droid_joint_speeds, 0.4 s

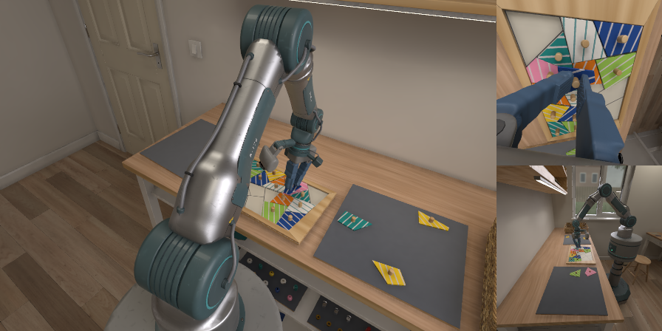R joints 6 44 100 6 44 -65, 563 -35 909, -13 9 -99, -81 57 15, 12. Torso joints 243. Base. Camera -176 -191 1580, 72 30 -62, 38 -92 -1

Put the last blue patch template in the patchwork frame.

[-0.27, 0.00, 0.13, -0.01, -0.10, -0.18, 0.90, 0.000, 0.000, 0.000, 0.000]
